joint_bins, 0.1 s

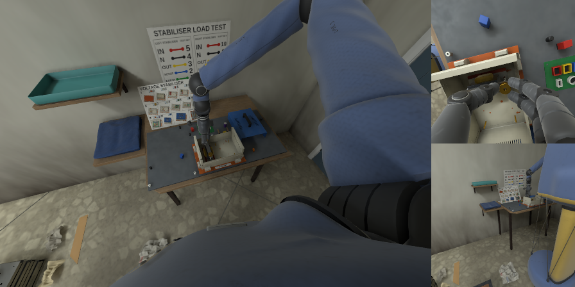R joints 108 26 -131 115 -54 2 -170, 661 -127 899, -1 0 -100, 96 -30 -1, 16, tips 0 -18 178, 15 19 179, -15 20 179. Torso joints 766. Base. Head -17 53. Camera 128 -27 1574, 58 -18 -80, -30 -96 0

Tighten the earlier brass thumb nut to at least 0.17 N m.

126 129 130 129 125 125 155 0 128 134 125 128 123 126 128 123 126 128 128 128 128 128 128
